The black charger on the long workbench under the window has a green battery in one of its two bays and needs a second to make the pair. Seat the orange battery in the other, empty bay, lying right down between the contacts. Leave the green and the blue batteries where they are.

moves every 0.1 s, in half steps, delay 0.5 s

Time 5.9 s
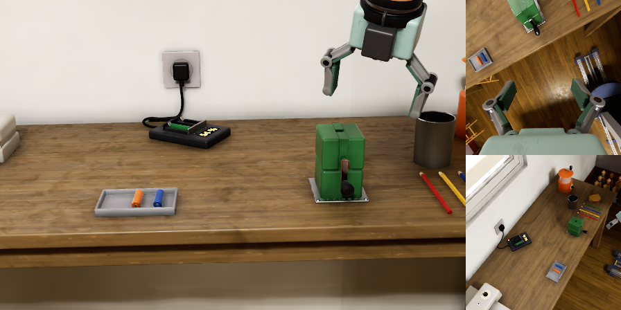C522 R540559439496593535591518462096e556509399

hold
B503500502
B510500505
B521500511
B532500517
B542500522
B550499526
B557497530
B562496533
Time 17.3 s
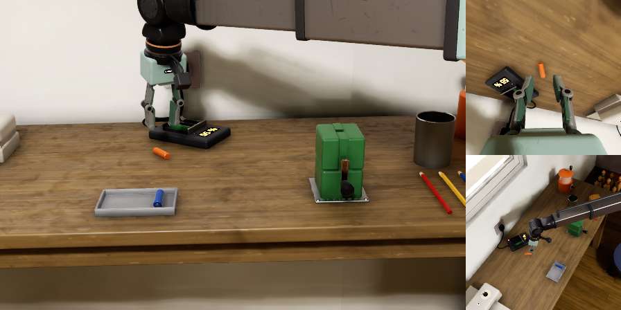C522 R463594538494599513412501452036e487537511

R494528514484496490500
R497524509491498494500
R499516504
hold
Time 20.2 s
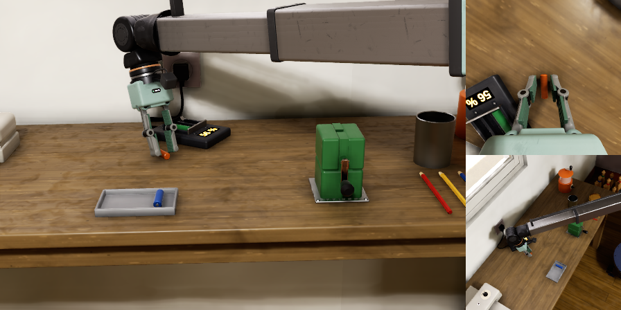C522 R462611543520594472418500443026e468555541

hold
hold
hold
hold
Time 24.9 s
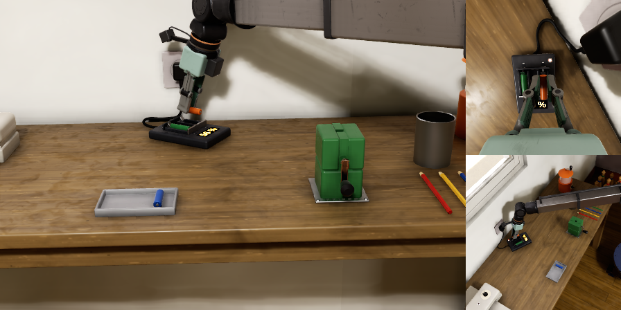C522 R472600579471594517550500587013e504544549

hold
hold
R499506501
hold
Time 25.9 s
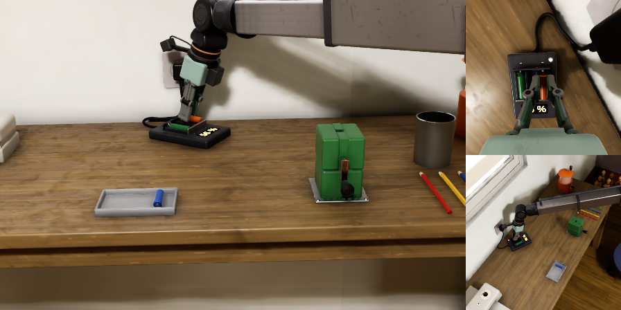C522 R472605579471594517550500587013e504549549

R500490500
R501482499
R506476497
R507480496
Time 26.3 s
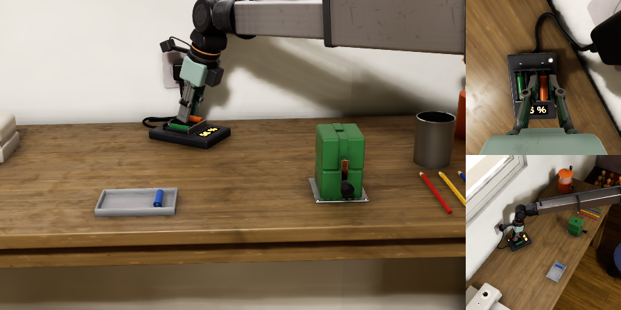C522 R472605579471594517550500587020e504549549

hold
hold
hold
R501500501500500500480
hold
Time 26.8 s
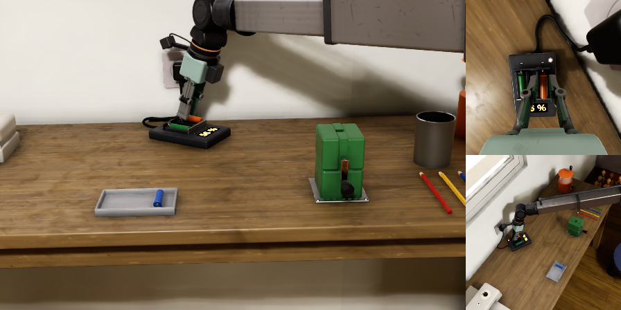C522 R472603578471594517550500587020e504547549

hold
hold
hold
hold
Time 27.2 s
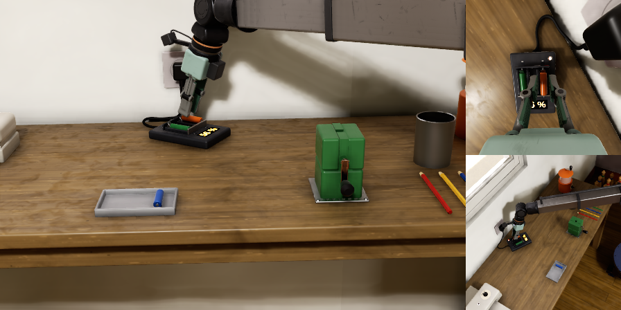C522 R473601578471594517550500587020e505546548

R500502500
R500508500
R499514501
R499518501
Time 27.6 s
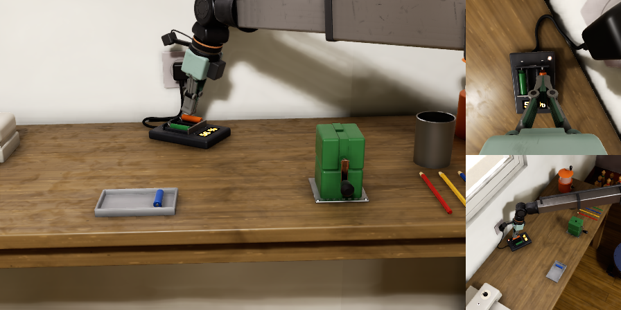C522 R473601578471594517550500587000e505546548

R500520500
R499522499
R499518499
hold
R500512500
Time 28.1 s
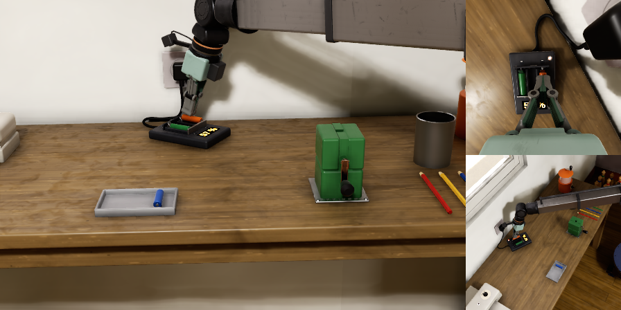C522 R473602578471594517550500587000e505546548

hold
hold
R501506499
R501496496500500500505
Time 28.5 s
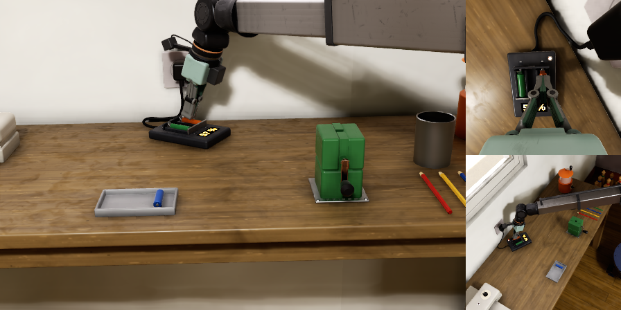C522 R473604578470594518550500587000e505548548

R504480490
R507462479500500500532
R514442457
R521434439500500500540
R525430423500500500535
R528434418499500499530
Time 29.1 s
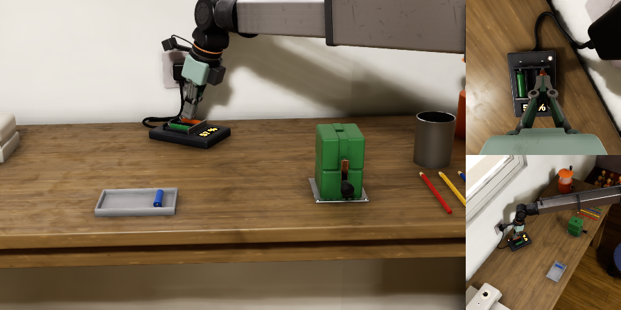C522 R473604578470594518550500587000e505548548

R522446432
R517462452
R510480473
hold
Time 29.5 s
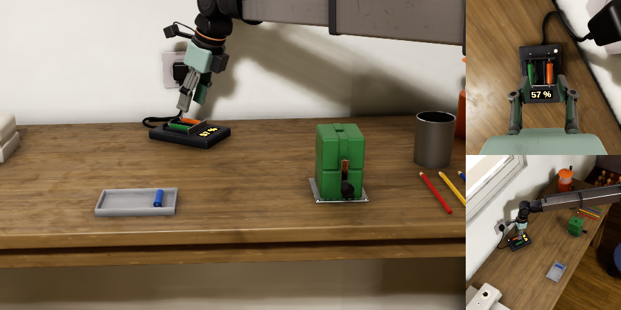C522 R476593569470594518550500587073e508539539

hold
hold
hold
hold
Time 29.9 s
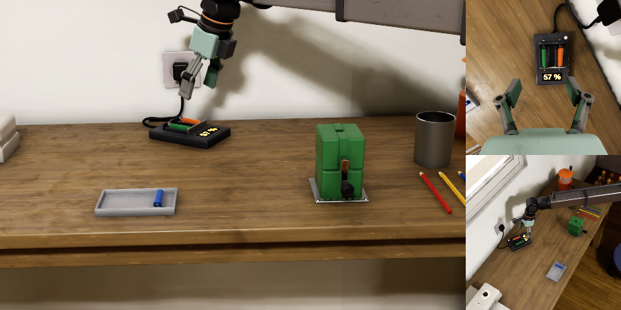C522 R479586560471594517550500586080e511532530

hold
hold
hold
hold
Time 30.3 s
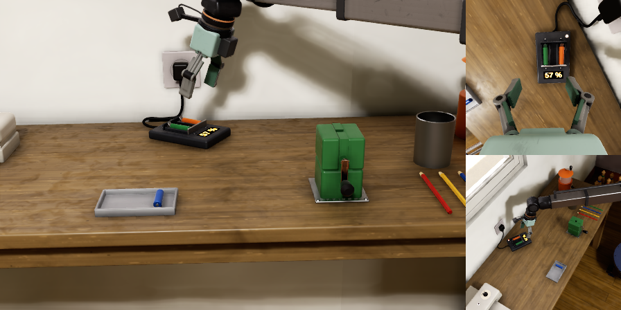C522 R479586559471594517550500587080e511532530

hold
hold
hold
hold
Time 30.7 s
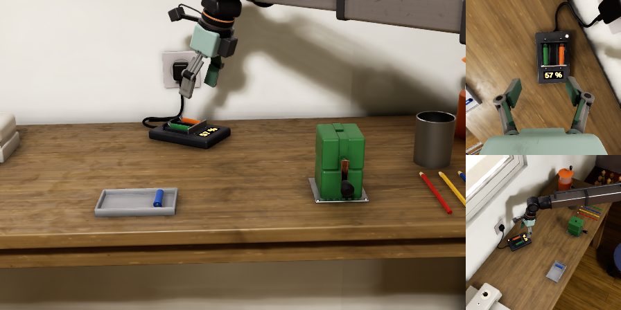C522 R479585559471594517550500587080e511532530

done
